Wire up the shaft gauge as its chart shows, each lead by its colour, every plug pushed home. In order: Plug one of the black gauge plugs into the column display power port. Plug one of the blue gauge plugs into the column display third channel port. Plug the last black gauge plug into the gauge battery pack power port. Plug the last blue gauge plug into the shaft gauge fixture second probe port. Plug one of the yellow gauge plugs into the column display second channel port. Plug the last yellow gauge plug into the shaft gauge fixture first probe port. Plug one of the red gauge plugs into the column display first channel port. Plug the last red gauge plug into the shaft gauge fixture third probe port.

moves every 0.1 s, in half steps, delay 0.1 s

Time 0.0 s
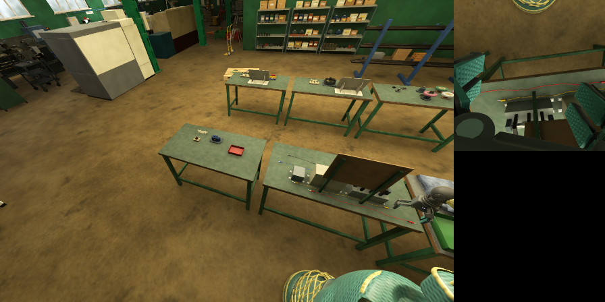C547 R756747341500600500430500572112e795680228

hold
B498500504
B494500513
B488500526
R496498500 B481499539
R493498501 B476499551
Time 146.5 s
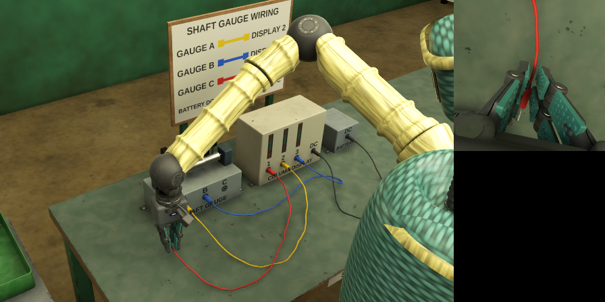C534 R469738489498600503411499455013e553621547

R577440532500492498500e585460535
R584452541500492498500e594470538
R585468551500492498500e598482541
R585484559500492498500e598494541
R583498564500492498500e598504539
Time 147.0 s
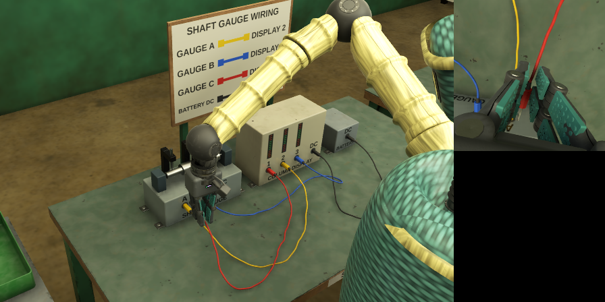C534 R490725500498600502414499449013e577612557

R582506568500492498500e600510537
R580512568500494498500e599516535
R578512568502494498500e599518531
R569514563502494500500e592520524
R556516555500494500500e577520518
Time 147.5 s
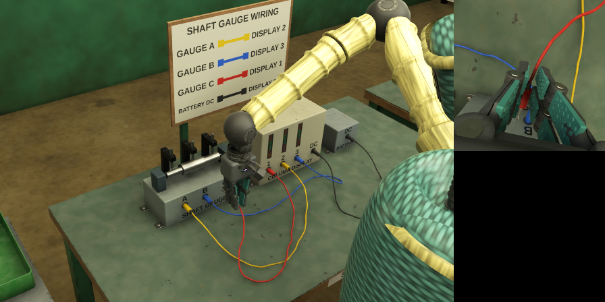C534 R512727519498600502418499443013e606615568

R534522544e544520512
R511530537502498498500e513520508
R496534529e495518507
R492528517
R493516509
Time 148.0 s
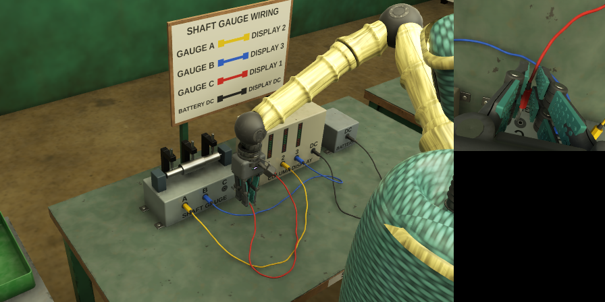C534 R517735530499600502419500441013e616621572

hold
hold
hold
R498500498
hold
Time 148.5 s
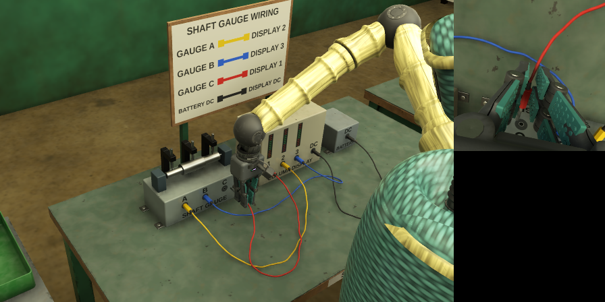C534 R517736531498600502419500441013e615622572

R490504499
R482508500
R480510505
R485506508
R489502510
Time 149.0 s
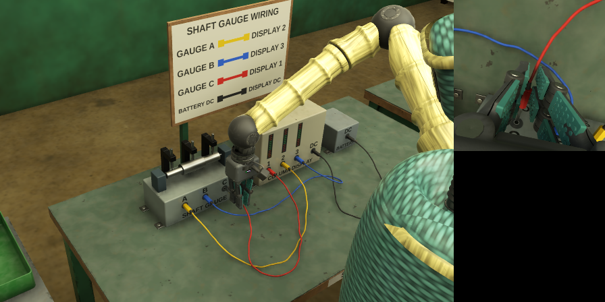C534 R513738531499600502419500441013e611622572

R491498509
R489498511e500508502
R486500516
R487500520
R485500520
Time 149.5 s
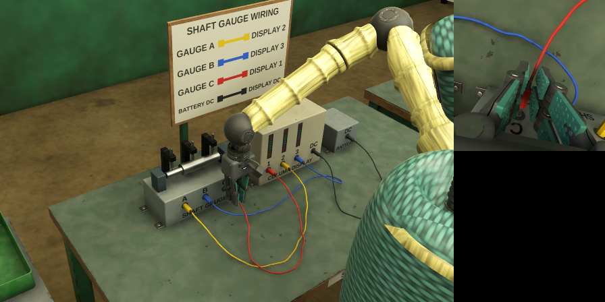C534 R510738535498600502419500441013e610624572

R486500518
R486502518
R486502516
R488500514
R491500511
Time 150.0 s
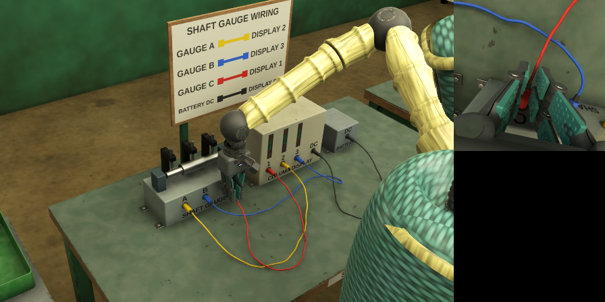C534 R508738538499600502419500441013e609624572

hold
hold
R497502504
R500502498
R502500498
hold
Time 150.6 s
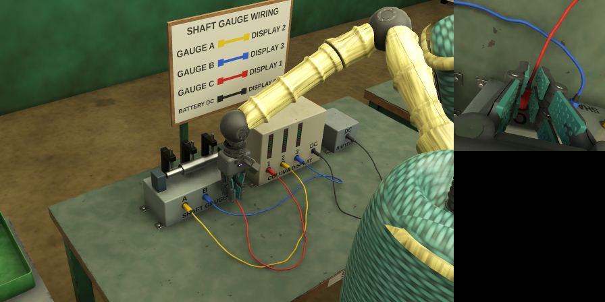C534 R508738538498600502419500441013e609623571

hold
R502500498
R502500498500500500519
hold
hold
hold
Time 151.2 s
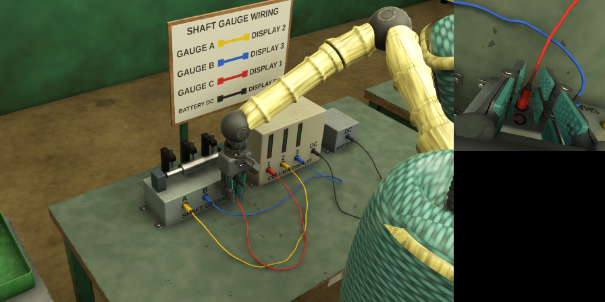C534 R508738538498600502419500441032e609623572

R498496498e500504502
R501478494e510496501
R505460489500500500528e516484496
R503444479e513474492
R502434467e509468489
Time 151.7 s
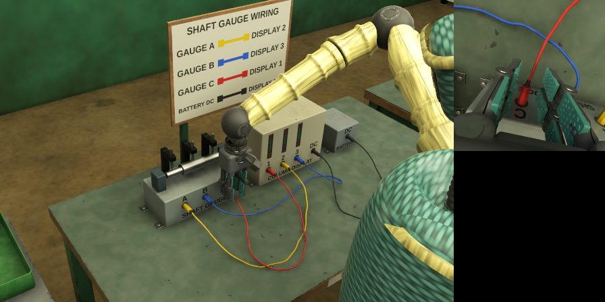C534 R509733537498600502419500441035e611622571

R498426454e506460485
R499422444e499458480
R498420442e497456480
R497426446e495458480
R498438456e496466482
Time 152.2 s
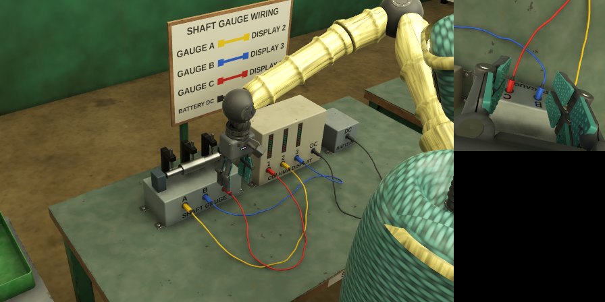C534 R509713524498600503419500441060e613611567

R497450464e496474484
R496464472e494482489
R498478482
R499490490
hold
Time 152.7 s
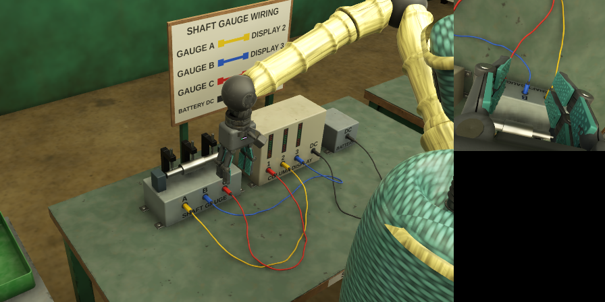C534 R509701515498600503419500441060e612604563

hold
R500500500
hold
hold
hold
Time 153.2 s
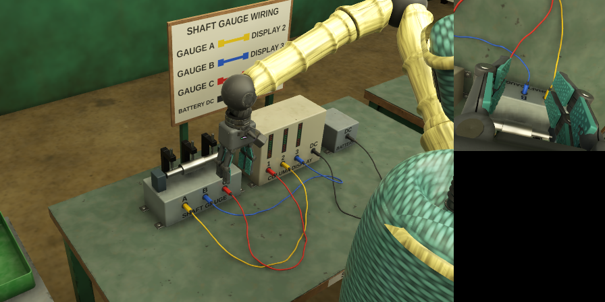C534 R509700515498600502419500441060e612604563

hold
hold
hold
hold
hold
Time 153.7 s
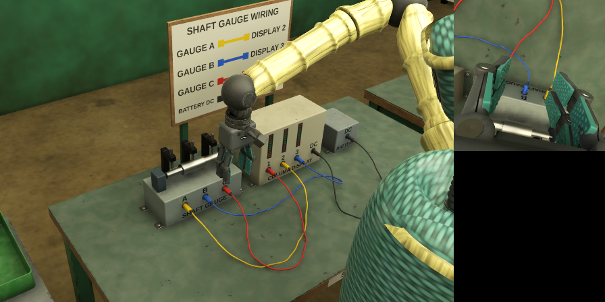C534 R508700515498600502419500441060e612604563

done
